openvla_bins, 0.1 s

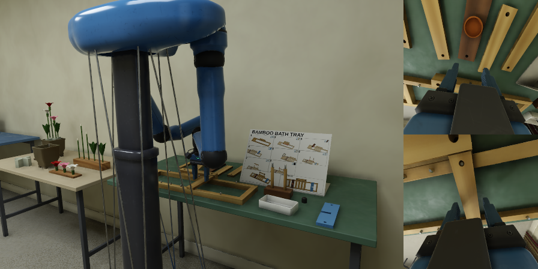R -5 217 1405, 2 99 17, 86 7 -51, 56. L 47 124 1651, 2 99 17, 88 6 -46, 56. Base. Camera 1306, -2 -99 -17

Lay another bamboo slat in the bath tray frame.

137 122 126 128 126 128 152 140 133 131 128 130 129 152 128 128 128
